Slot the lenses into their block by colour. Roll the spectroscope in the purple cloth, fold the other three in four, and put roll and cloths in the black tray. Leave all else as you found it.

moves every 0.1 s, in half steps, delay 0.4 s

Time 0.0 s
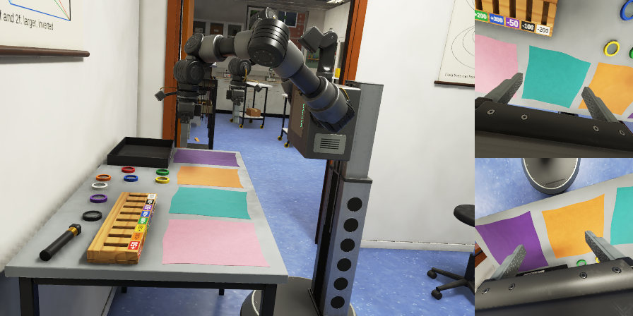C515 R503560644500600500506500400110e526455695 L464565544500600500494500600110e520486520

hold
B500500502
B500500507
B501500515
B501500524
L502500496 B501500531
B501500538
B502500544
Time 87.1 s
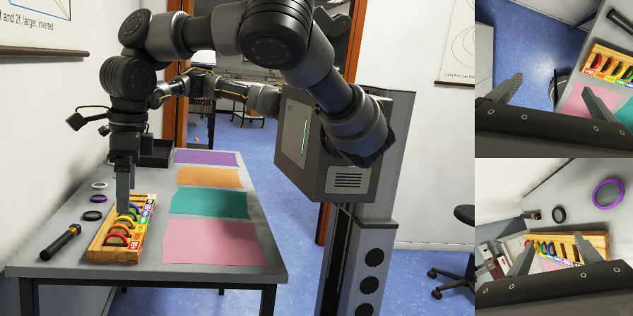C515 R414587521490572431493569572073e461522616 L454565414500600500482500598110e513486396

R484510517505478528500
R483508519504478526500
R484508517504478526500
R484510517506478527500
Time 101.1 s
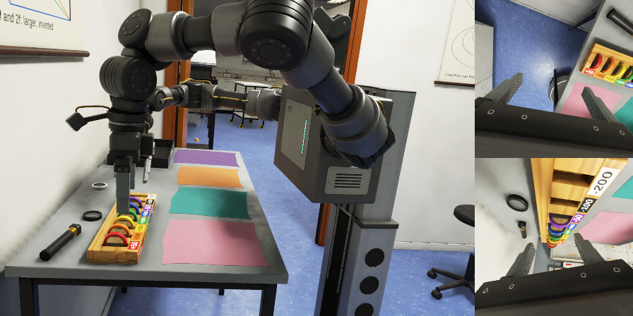C515 R430589512508570429589526536073e459533613 L454565414500600500482500598110e513486397

R489496495496474524500e497482492
R489498495496474524500
R488496497496476524500
R489496495496476524500
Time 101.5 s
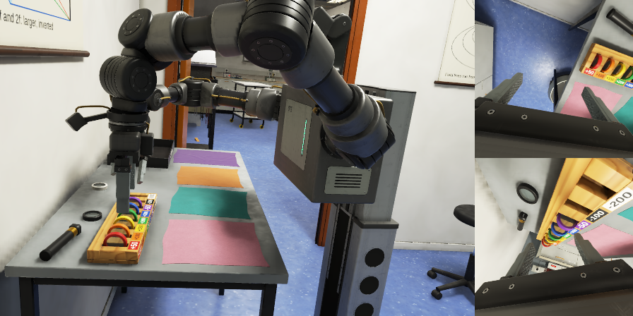C515 R427588511508571430575543551073e459531611 L454565414500600500482500598110e513486397

R489498495499474523500
R489498495499474523500
R489498495496474524500
R489496495496476524500
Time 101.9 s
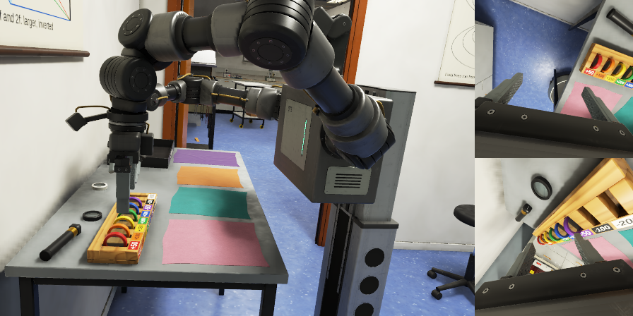C515 R425587510509570429554556562073e458528609 L454565414500600500482500598110e513486397

R489496495496476524500
R488498497496474524500
R488498497496474524500
R489498495498476525500
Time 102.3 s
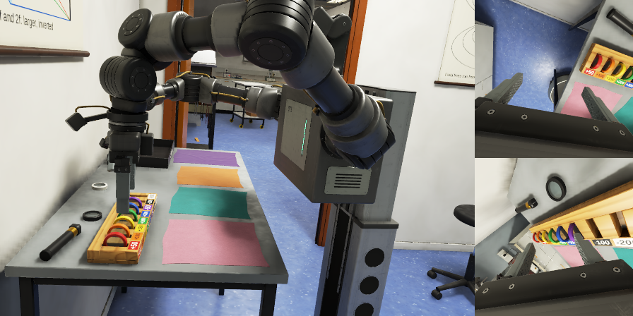C515 R422587509510570430530565570073e457526606 L454565414500600500482500598110e513486397

R489500495498476525500
R489502495496474524500
R489502495496474524500
R489506495496474524500
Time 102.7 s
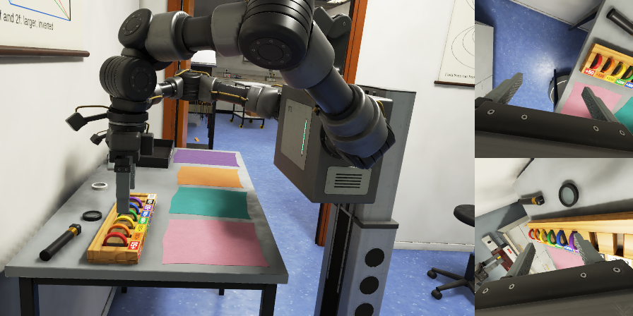C515 R420586508510570430504570571073e457524604 L454565414500600500482500598110e513486397

R489506495494476524500
R488508497495476522500
R488508497496474524500
R489508495496474524500
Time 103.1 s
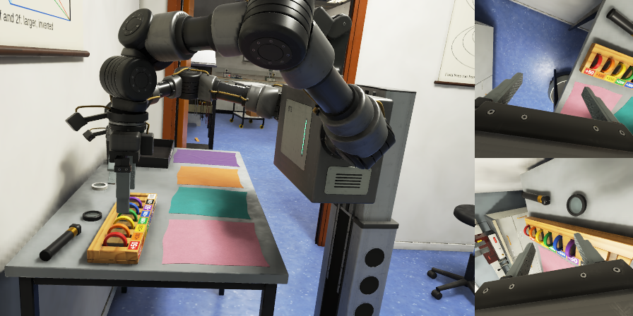C515 R417587507511571430477570568073e456522600 L454565414500600500482500598110e513486397

R489508495496476524500
R489508495496476524500
R489510495496474524500
R489508495494474524500
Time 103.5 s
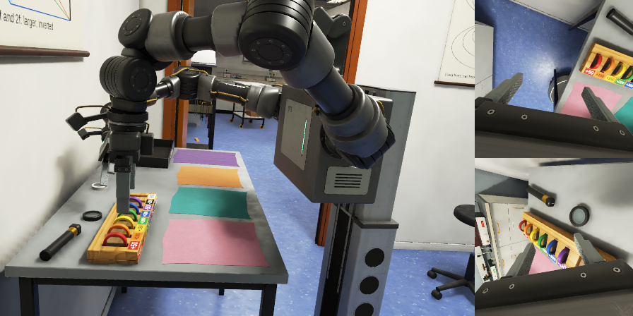C515 R415588506511571430452566558073e456522597 L454565414500600500482500598110e513486397

R488510497494476524500
R489508495496476524500
R489508495496474524500
R489508495496474524500
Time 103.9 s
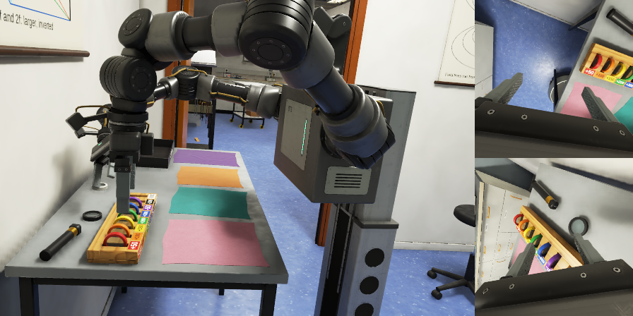C515 R412591505512571430431556545073e455522594 L454565414500600500482500598110e513486397

R489510495494474524500
R487508495494476524500
R488508497496476524500
R489508495496474524500
